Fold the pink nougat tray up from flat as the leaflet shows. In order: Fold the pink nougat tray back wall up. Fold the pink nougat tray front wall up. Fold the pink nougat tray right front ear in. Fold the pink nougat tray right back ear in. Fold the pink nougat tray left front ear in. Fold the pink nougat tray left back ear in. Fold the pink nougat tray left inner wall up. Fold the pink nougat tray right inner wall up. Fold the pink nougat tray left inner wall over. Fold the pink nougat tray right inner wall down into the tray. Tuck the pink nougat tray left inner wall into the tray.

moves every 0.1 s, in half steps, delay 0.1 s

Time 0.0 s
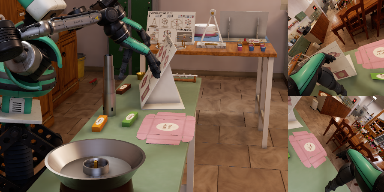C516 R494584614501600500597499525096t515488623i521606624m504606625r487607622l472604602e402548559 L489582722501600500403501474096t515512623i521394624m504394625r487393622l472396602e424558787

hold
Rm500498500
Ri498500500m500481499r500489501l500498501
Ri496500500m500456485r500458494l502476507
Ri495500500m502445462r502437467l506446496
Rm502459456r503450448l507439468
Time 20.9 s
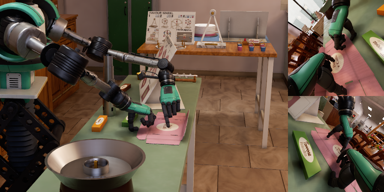C516 R499648656517598507592482536019t521521607i517568608m506544574r490540566l479539559e445568571 L523646676510600501500499600066t516509623i514399625m506456574r490460566l479461559e451587741

Rt496504501 Li510513504
Rt496505501
Rt496506500 Li511513503
Rt496507500 Lt508496501
R520506492t495507500 Lt507496501
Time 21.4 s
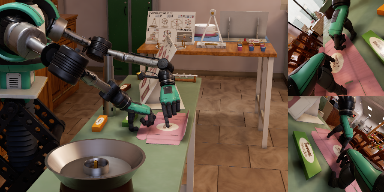C516 R499648657517598507592482536019t519521607i517568608m506544574r490540566l479539559e446568571 L523646676510599501500499600066t516509623i515399625m506456574r490460566l479461559e451587741

R524496491t495508500
R527490491t495509499 Lt506496501
R527484491
R531480487499504499500t494513496
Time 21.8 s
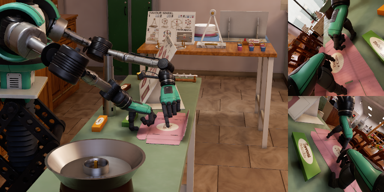C516 R500647657517598507592482535022t520519610i517568608m506544574r490540566l479539559e445567571 L523646676510600501499499600066t517509623i516399625m506456574r490460566l479461559e451587741

R539478483499508499500t493514494 Lt505496500i509514503
R546482481499512499500t493515494
R550486480497512500500t493515494 Lt504496501
R544496483499510501500t499504498 Lt504496501i507515503
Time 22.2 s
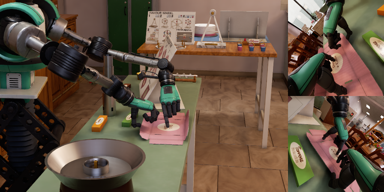C516 R504643654518598506593481530015t515525607i517568608m506544574r490540566l479539559e446566570 L523646676510600501499499600066t517508623i517398625m506456574r490460566l479461559e451587741

R539500483499510501500t503495501e510492507 Lt502495501
R536506482499510501500t504493502l500500501e511494509 Lt500495501i506514503
R537510484499512501500 Lt499495501i505514503
R537516487500512500500
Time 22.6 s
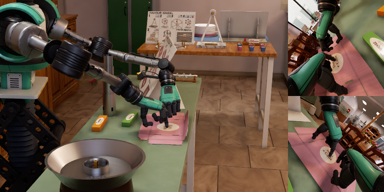C516 R513643650517598504596482523014t516527606i517568608m506544574r490540566l479539560e448564573 L523646676509600501500499600066t518509623i519398625m506456574r490460566l479461559e451587741

R533522491500510500500 Li505514503
R510510496500510500500 Li504514503
R483490500500512500500 Lt499496500
R466484505 Li504514503
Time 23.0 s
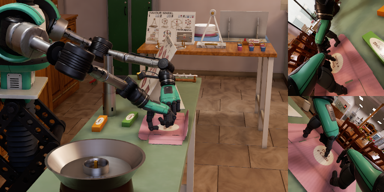C516 R516645649518598503597482515016t517525606i517568608m506544574r490540566l479539560e449566574 L522646676509600501500499600066t518508623i518398625m506456574r490460566l479461559e451587741

R464492506 Li503514503
R477500502 Li503515503
R493502501500500503500
R503504500 Li503515503
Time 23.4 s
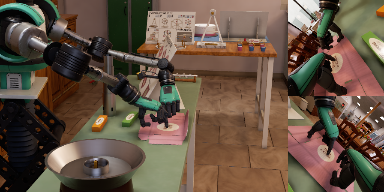C516 R509642650518598502598482512016t517525606i517568608m506544574r490540566l479539560e447566572 L522646676509600501500499600066t517508623i516398625m506456574r490460566l479461559e451587741

Lt500496501
hold
hold
hold
hold
